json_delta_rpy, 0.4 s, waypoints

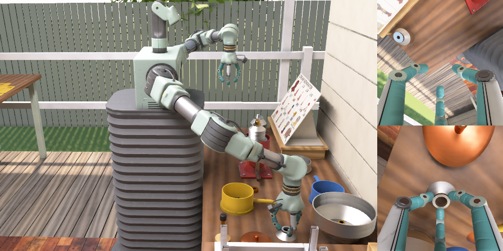R 502 -474 27, 0 0 -100, -11 99 0, 35, tips 0 -24 147, 24 13 146, -22 13 147. L 337 331 350, 0 0 -100, -11 -99 0, 55, tips 0 36 147, 31 -17 147, -31 -18 146. Base. Camera 211 -1627 861, -4 93 -36, 100 4 -1

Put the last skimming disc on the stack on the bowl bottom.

{"right": {"position": {"x": 0.3, "y": 0.4, "z": 0.3}, "rotation": {"roll": -0.1, "pitch": 0.1, "yaw": 0.0}, "grip": 0.11, "thumb": {"thumb_x": 0.0, "thumb_y": 6.9, "thumb_z": -2.3}, "index": {"index_x": -7.6, "index_y": -5.0, "index_z": -2.4}, "middle": {"middle_x": 8.7, "middle_y": -5.4, "middle_z": -3.2}}, "left": {"position": {"x": -0.1, "y": 0.1, "z": 0.0}, "rotation": {"roll": -0.1, "pitch": 0.0, "yaw": 0.0}, "thumb": {"thumb_x": 0.0, "thumb_y": -0.1, "thumb_z": 0.2}, "index": {"index_x": -0.2, "index_y": -0.2, "index_z": -0.6}, "middle": {"middle_x": 0.4, "middle_y": -0.1, "middle_z": -0.1}}, "base": {"forward": 0.3, "left": 0.0, "turn_left": 0.0}}
